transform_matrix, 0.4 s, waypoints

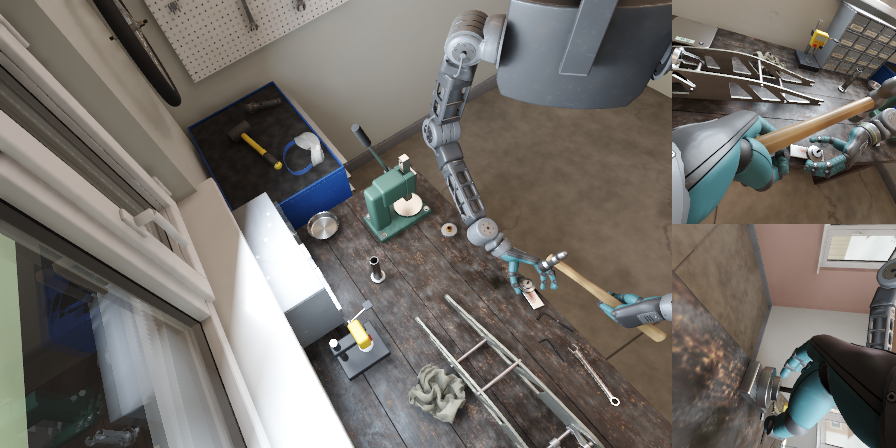R 411 58 40, 75 41 -52, -43 90 8, 67, tips 16 12 124, 21 82 125, 4 106 125, -13 107 121. L 437 213 167, -62 -46 -64, -76 54 35, 0, tips 11 -60 110, 20 -41 103, 6 -40 69, -9 -36 59. Base. Camera 968 -103 1243, -43 -35 -83, -36 91 -20
right matrix: -0.505 -0.428 0.749 0.411 -0.162 0.900 0.405 0.058 -0.848 0.083 -0.524 0.040; gripper: 0.067; thumb: 0.016 0.012 0.124; index: 0.021 0.082 0.125; middle: 0.004 0.106 0.125; ring: -0.013 0.107 0.121
left matrix: -0.188 -0.764 -0.617 0.437 -0.705 0.543 -0.457 0.213 0.684 0.349 -0.640 0.167; gripper: 0.000; thumb: 0.011 -0.060 0.110; index: 0.020 -0.041 0.103; middle: 0.006 -0.040 0.069; ring: -0.009 -0.036 0.059
base: 0.000 0.000 0.000

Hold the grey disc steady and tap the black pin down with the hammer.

right matrix: -0.502 -0.198 0.842 0.396 -0.027 0.977 0.214 0.048 -0.864 0.085 -0.496 0.044
left matrix: -0.107 -0.709 -0.697 0.425 -0.731 0.531 -0.429 0.211 0.674 0.464 -0.575 0.174; thumb: 0.016 -0.081 0.094; index: 0.016 -0.033 0.096; middle: 0.006 -0.040 0.063; ring: -0.009 -0.038 0.055
